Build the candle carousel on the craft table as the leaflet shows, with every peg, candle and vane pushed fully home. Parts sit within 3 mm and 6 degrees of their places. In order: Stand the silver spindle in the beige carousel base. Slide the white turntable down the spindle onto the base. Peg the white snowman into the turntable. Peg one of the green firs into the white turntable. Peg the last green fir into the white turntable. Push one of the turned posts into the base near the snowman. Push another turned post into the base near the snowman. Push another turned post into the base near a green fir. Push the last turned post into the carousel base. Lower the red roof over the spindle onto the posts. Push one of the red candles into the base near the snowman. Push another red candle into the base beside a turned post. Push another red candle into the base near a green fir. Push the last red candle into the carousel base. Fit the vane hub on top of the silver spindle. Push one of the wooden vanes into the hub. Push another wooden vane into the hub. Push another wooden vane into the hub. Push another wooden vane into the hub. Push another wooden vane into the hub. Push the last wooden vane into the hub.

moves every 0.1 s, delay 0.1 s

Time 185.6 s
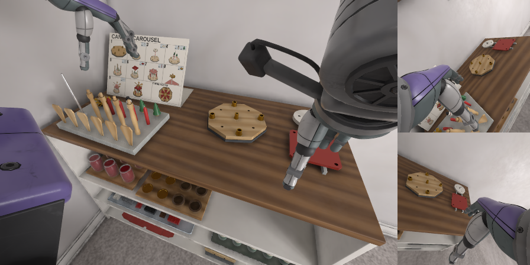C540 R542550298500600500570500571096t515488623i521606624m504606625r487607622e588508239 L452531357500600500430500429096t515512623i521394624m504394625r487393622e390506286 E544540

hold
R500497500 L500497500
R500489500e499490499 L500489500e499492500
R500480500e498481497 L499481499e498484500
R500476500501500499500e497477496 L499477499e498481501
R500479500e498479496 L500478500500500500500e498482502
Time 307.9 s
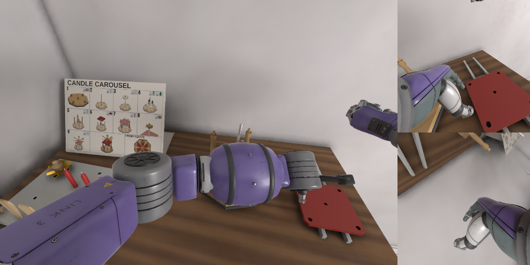C536 R624561359566503575425509566032t515514625i515579626m506543574r490540566e620549235 L574610331533594493478500402032t515486625i516421626m506456574r490460566e478560300 E509536

R524534485492517534500
R520536483491517535500 L500500500500500500500
R516536481491516535500
R511537479491515535500
R506537477490516535500
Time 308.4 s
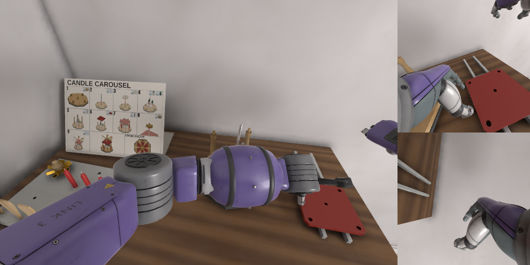C536 R635581349565557550453479586032t515514625i515579626m506543574r490540566e621548232 L574611331533594493479500402032t515486625i516421626m506456574r490460566e478560300 E509536

R501536476490515535500
R496534475490514536500
R491531474489514536500
R487527473489514536500
R483523473489513536500
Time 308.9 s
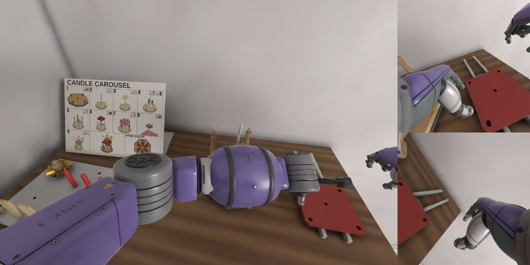C536 R632601335524594523495478597032t515514625i515579626m506543574r490540566e622546228 L574611331533594493479500402032t515486625i516421626m506456574r490460566e478560300 E509536

R480518474489512536500
R480512476490510533500
R483507482493507527500
R488506488495504518500
R495507495497502508500
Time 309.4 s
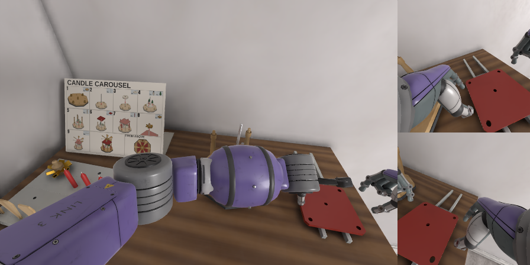C536 R620608323471595508520497598032t515514625i515579626m506543574r490540566e623545223 L574611331533594493479500402032t515486625i516421626m506456574r490460566e478560300 E509536

R498507499
hold
R500501500
hold
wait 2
R500505500 L501505500
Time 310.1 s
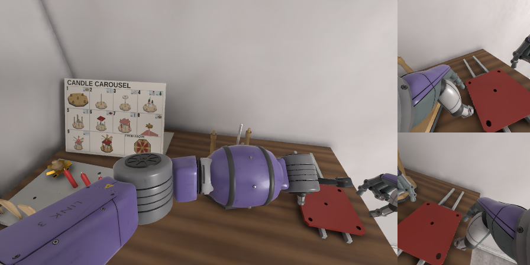C536 R619610322467594507521500598032t515514625i515579626m506543574r490540566e622546223 L574611331533594493479500402032t515486625i516421626m506456574r490460566e478560300 E509536

R499511500500500501500 L501510500
R499514500 L501513500
R499514500 L501514499
R499512500501499500500 L501512499
R499510500 L500510500
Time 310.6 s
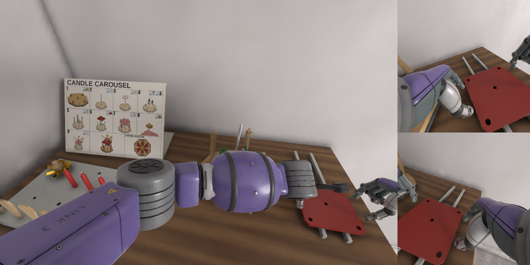C536 R619616322466594507521500598032t515514625i515579626m506543574r490540566e622549224 L575616331533594493479500402032t515486625i516421626m506456574r490460566e479563298 E509536

R500508500500500500500 L500508500
R500506501 L500507500
R498504501 L502504500
R497501500 L504501499
R496500500 L505499499
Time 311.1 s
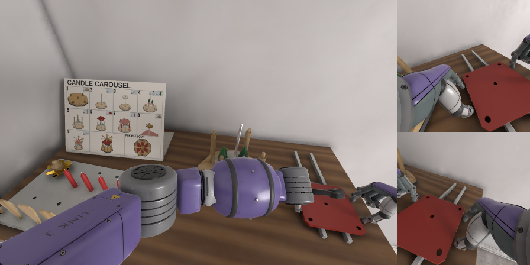C536 R618620322466594507521500598032t515514625i515579626m506543574r490540566e621550225 L575620331533594493479500402032t515486625i516421626m506456574r490460566e480565297 E509536

R496500501 L504500499
R495500501 L504500499
R495500501 L505500499i499499500
hold
R496501501 Lt502499500
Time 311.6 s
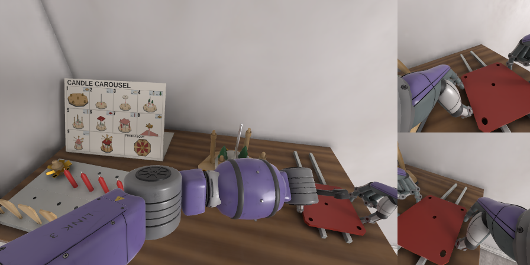C536 R617619322467594507521500598032t513514625i514580625m506543574r490540566e621550225 L577620331533594493479500402033t513486624i515421626m506456574r490460566e482565296 E509536

Rt503500500 Lt503499500i501499500
Ri502499500
Rt504500500 Lt504499500i502499500
hold
R496499501t505500500 L503499498t505499500
R496493501 L503493498i502499500
R496486501i503499500 L503485498t506500500
R496480501t505500500 L502477498499500500500t506500500e499487506
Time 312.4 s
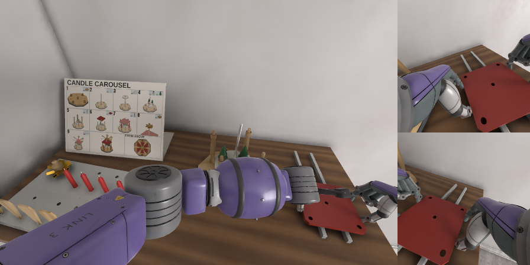C536 R617618322467594507521500598032t514514624i514580625m506543574r490540566e621550225 L577618331533594493479500402032t513485624i515420625m506456574r490460566e482564296 E509536

R494475502499499501500 L501473498e499484507
R492472503498498502500 L500470498498499500500t506500500e498484507
R490471504498497502500 L498469499498499500500e497484508
R489471505498497502500 L496468500498499501500t507500501e496476510
R487470505498497503500i502498501 L494467499497498501500e496473510
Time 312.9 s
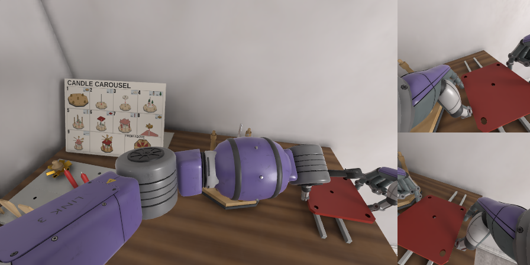C536 R615604323466594504519502598032t515514624i515580625m506543574r490540566e622545224 L575604331532594492481498402032t514486624i515420625m506456574r490460566e480557300 E509536

R486470506498497503500t505500500 L493467500497498501500t507500501e495477508
R485471506498497503500 L492468500498498501500e495476508
R483471507498496502500 L491468501498498502500t508500500e494472508
R482472508498496502500 L490469501498498502500e493474507
R481472508498496503500 L488470502498497501500e493484505
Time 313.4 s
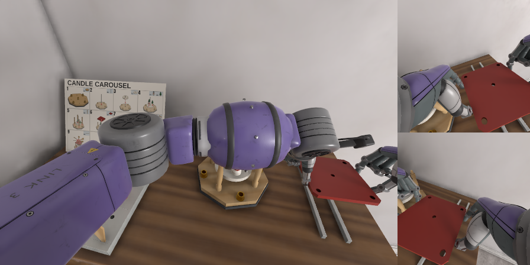C536 R610589326463593500515506599032t515514624i515580626m506543574r490540566e623543227 L569588332529595489486493401033t514486625i515421625m506456574r490460566e476544306 E509536

R480473509498496503500i501497500 L488471502498497501500e492490503
R479473509498496502500t505500501 L487471503498497501500t508499500
R478474509498496502500 L486472503498497500500
R477475510499496502500 L484474503499497500500
R476476511500496501500t506501500i502498499 L483476504500497500500
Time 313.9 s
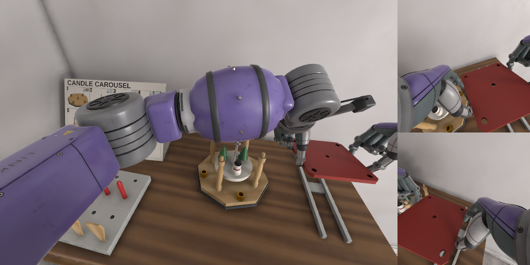C536 R602575330460592494509510599032t514514625i515579626m506543574r490540566e621542234 L561573334528595488492490401033t514486624i515421625m506456574r490460566e471537308 E509536

R474477511500496501500 L482476505500497500500
R473478511500496501500 L481477505500497500500
R472479512501496501500 L480479505500497500500t509499500e483487502
R471480512501496501500 L479481506501497500500i501500501
R470482512501496501500 L478483507501497499500
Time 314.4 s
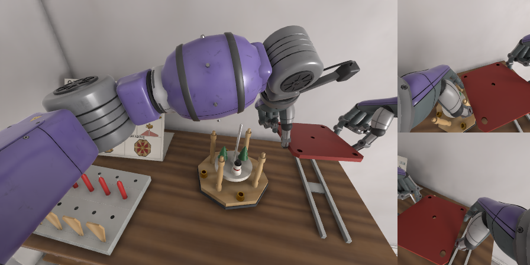C536 R589563337460591492502509600032t514514624i515579625m506543574r490540566e618541246 L548561338528596491498491400033t514486624i515420625m506456574r490460566e460530310 E509536

R470485513502496500500 L478486507501497499500
R468486514502496500500i502498501 L476487508502497499500
R468487513502496500500e491494518 L476489508502497499500
R467490514502497499500 L475491509502497498500i501500500
R466491514503497499500t506501500 L474494509502497498500e476498499
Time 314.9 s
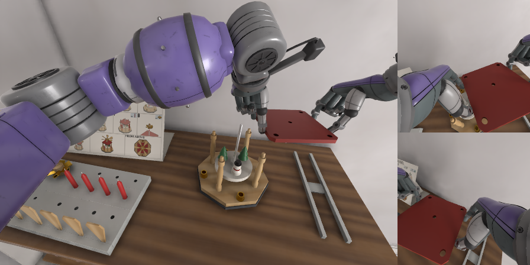C536 R576557344462592493497507600032t515514624i515579625m506543574r490540566e614538254 L535555343529596495503494400033t515486624i515421626m506456574r490460566e451528311 E509536

R466493514503497500500 L474497510502497498500e474499497
R465496514503497500500t507501500 L474499510502498498500
R465499514503497499500 L474501511502498498500i501500499
R465504514502497499500t507500500 L474505510502498498500
R467505514502497499500 L476507510502498498500
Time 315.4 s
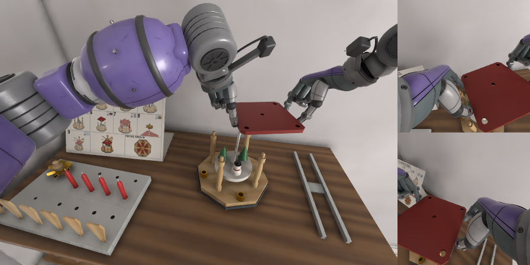C536 R561555352465593495493502600032t515515624i515580626m506543574r490540566e607538264 L520555349532595500507497400033t515486624i515421625m506456574r490460566e436530309 E509536

R470507512502498500500i502497500 L478510510502498498500
R477509508502498500500 L486512507t509499501
R486511504 L495511503
R492510501 L500509501i500499501
R494508499 L503507500501500499500t509498500
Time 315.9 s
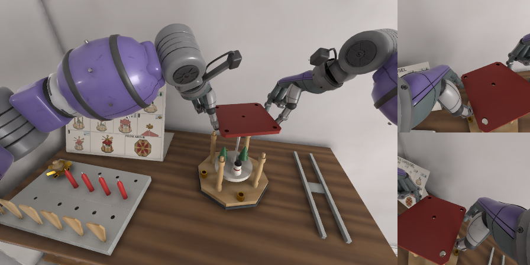C536 R552560357466594497490500600032t515514624i515579626m506543574r490540566e602540270 L511560353533594502509499400033t515486625i515421625m506456574r490460566e427535307 E509536

Rt507501501
R495501499 L503501499
hold
L504500500
hold
Rt507501500
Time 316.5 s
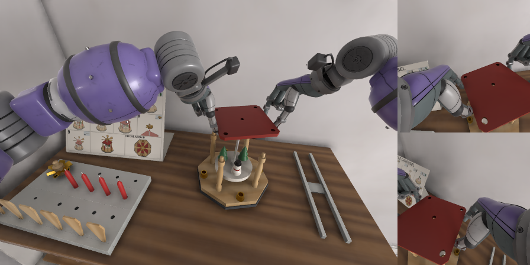C536 R552561357466594497491500600032t515514625i515579626m506543574r490540566e602541270 L511562353534594503509500400033t515486625i515421626m506456574r490460566e426536306 E509536

Ri501498499 Lt510498499
Li502500500
Rt507501499
R495501499 L503499499500499500500
R495502499501499502500 L503499499500499501500i501500500
R495503499i502498501 L504501499e503496502
R495504499 L504503499
R495504499 L503504499
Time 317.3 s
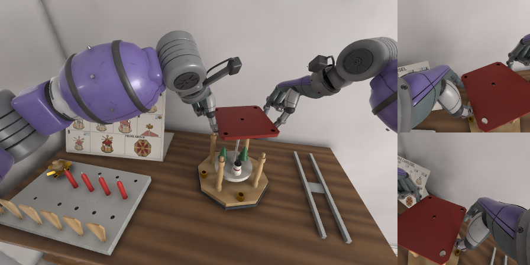C536 R552562357465594497490499600032t515514624i515579625m506543574r490540566e602541270 L511562353532595503510500401032t515485624i515420625m506456574r490460566e426535307 E509536

R495503499 L503502500
R495504499t508501501 L503503500
R495503499 L504503499t509499501
R495503499 L504503499
R495503499 L503502500
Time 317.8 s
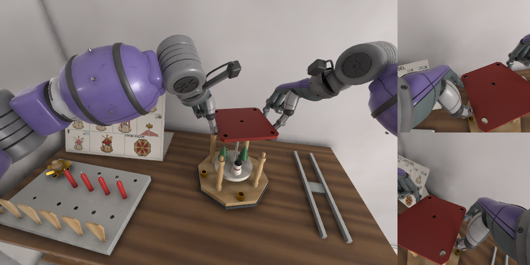C536 R552564357465594497490499600032t515514624i515579625m506543574r490540566e602542269 L511564352532595503510500401032t515486624i515420625m506456574r490460566e426535306 E509536

Rt507500500 L503501500i500501500
hold
hold
R494506500 L503506501i500499500
R494513501i501498500 L503513502
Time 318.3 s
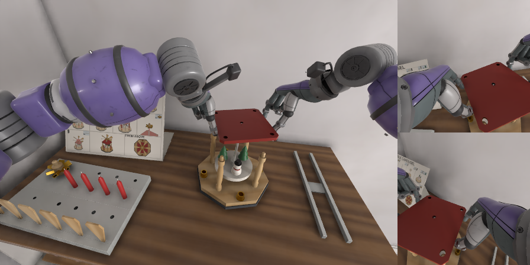C536 R552565357465594497490499599032t515514624i515579626m506543574r490540566e602543269 L511565353532595503510500400032t515486625i515421625m506456574r490460566e426536306 E509536

R493517502e498505500 L502517503501500499500t510499499
R493518503 L502518503
R494517502 L502518502t510498499
R494519501500500500500 L503518502i501500500
R495517501t507501500 L503516501
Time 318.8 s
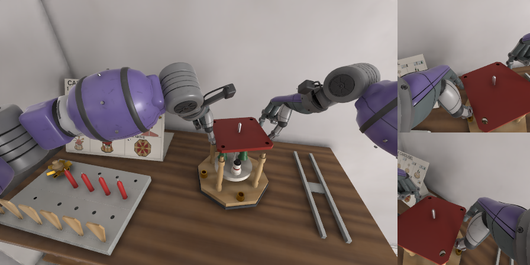C536 R551574358465594497490499599032t515514624i515579625m506543574r490540566e602546269 L510574354532595503510500400033t515486624i514421625m506456574r490460566e425541306 E509536

R495514500 L503513500
R495508499 L503508499
L504502500t509498501
hold
Lt510498501
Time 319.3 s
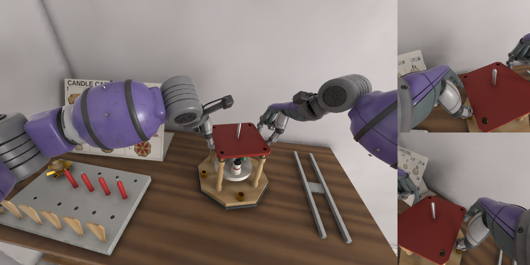C536 R551579359466594497490499600032t515514624i515579625m506543574r490540566e601549269 L510579355532595504510501400033t515486624i515421625m506456574r490460566e424544305 E509536

hold
Lt510498500i501499501
hold
R495501500
R496502500500499502500 L505499500
R496502500 L505501500i501500500
R495503499 L505502499
R494503499 L504503499500500500500
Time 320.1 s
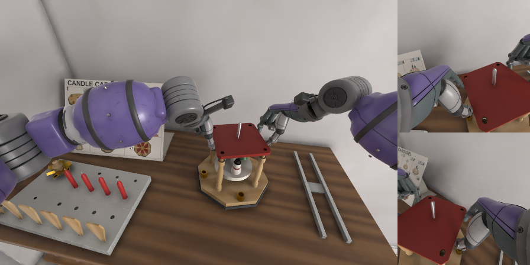C536 R551579359465594497490499599032t515514624i515579625m506543574r490540566e601549269 L510579355532595504510501400032t515485625i515420626m506456574r490460566e425544305 E509536

R495503499 L504503499i501500499
R495503499 L504502499t509499499
R495504499 L504503499
R495504499i501499499 L504504499
R495505499 L504505500
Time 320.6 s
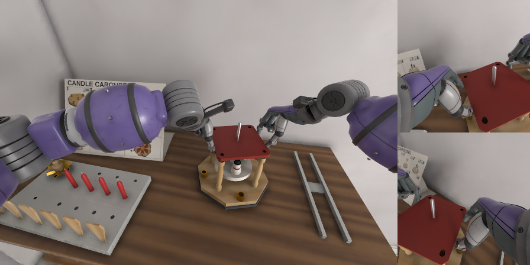C536 R551581359465594497490499599032t515514624i515579625m506543574r490540566e601550268 L510581355532595504510500400032t515486624i515420625m506456574r490460566e425545305 E509536

R495505499 L504505500
R495506499 L504505499i501501501
R495505499 L504503499t509499501
Ri502498501 L504502500
hold
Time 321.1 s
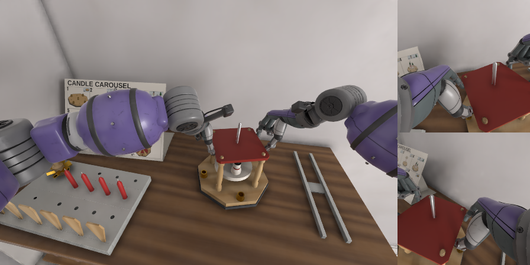C536 R551584359465594497490499599032t515514624i515579624m506543574r490540566e601551268 L510584355532595504510501400033t515486624i515421626m506456574r490460566e425546305 E509536

R495501499 L504500499t508498500
hold
Li500499500
Rt507501501
R497501500 L501500499
R500501500 L499500499e497497500
R502501500t506501500 L497500499
R504501500 L496500499t506499500
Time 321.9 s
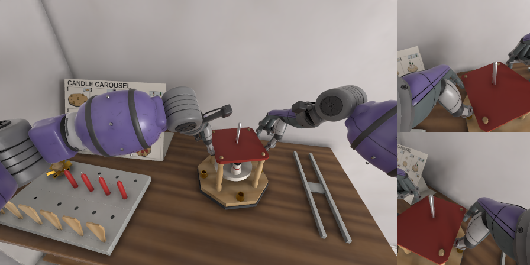C536 R552584359464593497489499599032t517514625i516579625m506543574r490540566e601551268 L510584354532595504509501400032t517485624i515420626m506456574r490460566e424546305 E509536

Rt503500499i499500500 L497499499
Rt501500500i498501500 Lt501500500
Rt499500500 Lt499500500
Rt498500500 Lt498500500
Rt498500500i500501500 L499499500t498501500
Rt497500500 L495493500t496501500
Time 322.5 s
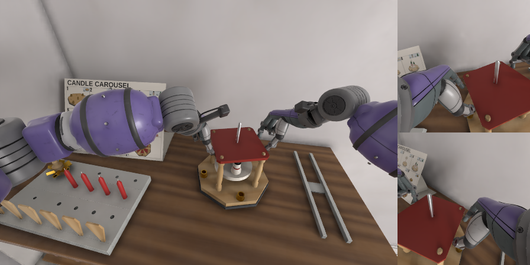C536 R553584359464593497489499599031t518515625i515579625m506543574r490540566e601551268 L508583354533594504510501400031t519485624i515420626m506456574r490460566e423545304 E509536

R501499500 L490485500t496501500
R504494501t498499500 L490475501
R508487501 L493467503
R510480500502499499500e506488498 L506457510e511477507
R507474497506496498500t499500500 L521452516e527472513
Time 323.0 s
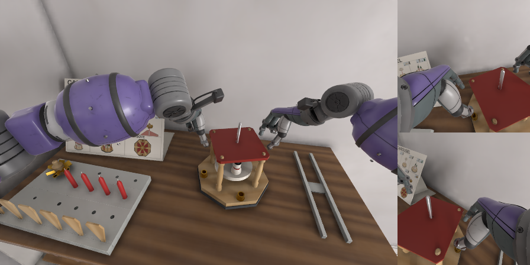C536 R554581359464593497489499599032t516514625i515579625m506543574r490540566e602550268 L505573355533594504510501400032t515485624i515420626m506456574r490460566e420541304 E509536

R493469488513492497500 L534450521e540471515
R478467480519487496500 L538455522e547473513
R467469475524483494500 L538459521
R462473474527482494500 L535466519
R462479475524484495500 L529475516
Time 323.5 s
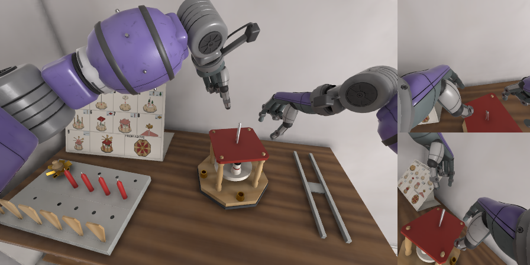C536 R548566353470594517471474592032t515514625i515579625m506543574r490540566e608547261 L521549365532595503509500400032t515485624i515420626m506456574r490460566e441526310 E509536

R465482477520487496500 L521483511
R472487483513491497500 L510492506
R480492489508494499500
R490497495503497500500 L499500501
R497499498
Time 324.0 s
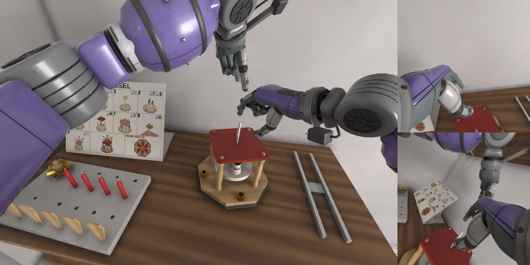C536 R532557343471587541450450571032t515514625i515579625m506543574r490540566e610549258 L530541370532595503510500400032t515485624i515420626m506456574r490460566e453521310 E509536

R500500500
hold
hold
hold
B500502504
B501508515
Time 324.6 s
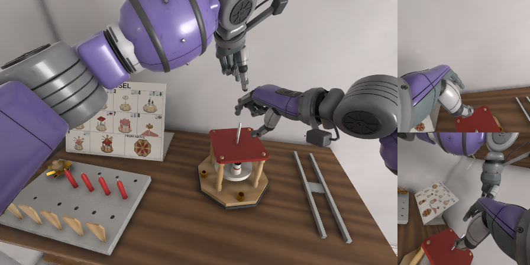C536 R531557343471587541450450571032t515514625i515579625m506543574r490540566e610549258 L530541370532595504510501400032t515485624i515420626m506456574r490460566e453521310 E509536

B502515531
B503523546
B503529556
B503532562
B503532563
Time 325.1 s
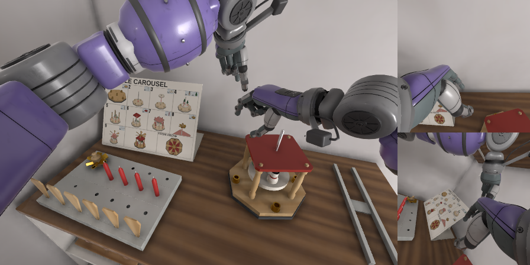C536 R531557343471587541450450571032t515514625i515579625m506543574r490540566e612549254 L530541370532595504510501400032t515485624i515420626m506456574r490460566e457521310 E509536

B503529558
B503525550
B502519538
B501510522
hold
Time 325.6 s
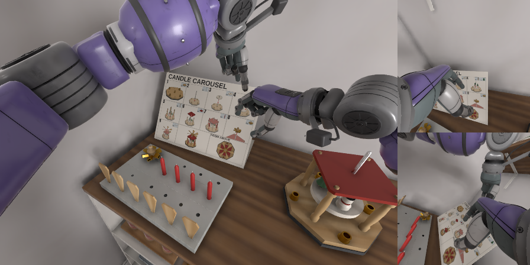C536 R531557343471587541450450571032t515514625i515579625m506543574r490540566e611549256 L530541370533594504510500400032t515485624i515420626m506456574r490460566e455521310 E509536

hold
hold
hold
hold
L500500500
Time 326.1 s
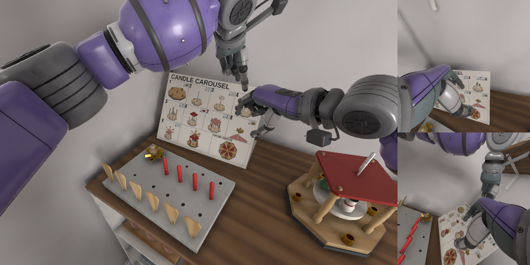C536 R531557343471587541450450571032t515514625i515579625m506543574r490540566e610549258 L530541370532595504510501400032t515485624i515420626m506456574r490460566e453521310 E509536

hold
hold
hold
hold
Re495512501
Re491522502
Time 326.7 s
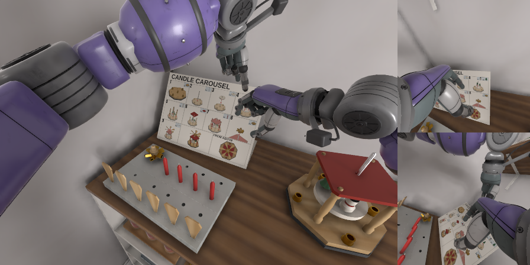C536 R531557343471587541450450571032t515514625i515579625m506543574r490540566e609551258 L530541370532595504510501400032t515485624i515420626m506456574r490460566e453521310 E509536

Re488525503
Re487525503
Re488521503
hold
hold
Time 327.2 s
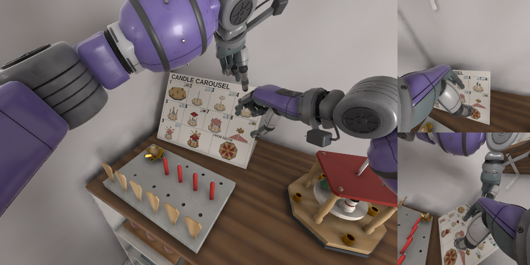C536 R531557343471587541450450571032t515514625i515579625m506543574r490540566e604561259 L530541370532595504510501400032t515485624i515420626m506456574r490460566e453521310 E509536

hold
hold
R493506496499500497500t500505500i500495500
R485514492498500494500t500510500i500490500
R475524487496500488500t500503500i500497500
R467533483494499481500t501509499i501492499m500500499r500500499
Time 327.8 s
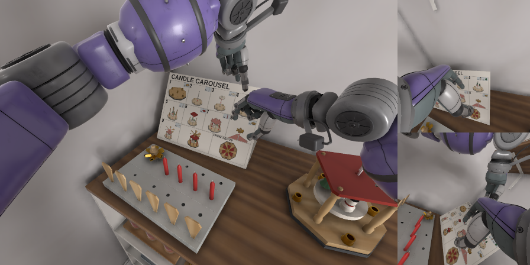C536 R528559341475588539448453571025t515519625i515575626m506543574r490540566e602563261 L530541370532595504510501400032t515485624i515420626m506456574r490460566e453521310 E509536

R463540482493499475500t500503500i500495500m500500501r500500501
R463545482492499472500t500504500r500500501
R469545485493499475500t500504499i500496499m500501500r500499500
R477542489494500480500t501512497i501489497m500500497r500500497
R488533495496500488500t500501500i500501500m500501500r500500499
